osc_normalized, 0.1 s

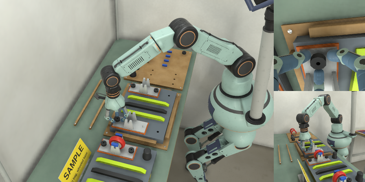R 529 238 54, -9 3 -100, -74 -67 5, 30, tips 0 -24 147, 20 11 146, -20 11 146. Base. Camera 384 1141 1074, 5 -73 -68, -100 -7 1

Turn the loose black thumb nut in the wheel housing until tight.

[0.006, -0.003, 0.003, 0.045, -0.001, 0.324, 0.56, 0.000, 0.000, 0.000, 0.000, 0.000, 0.000, 0.000, 0.000, 0.000, 0.000, 0.000, 0.000]
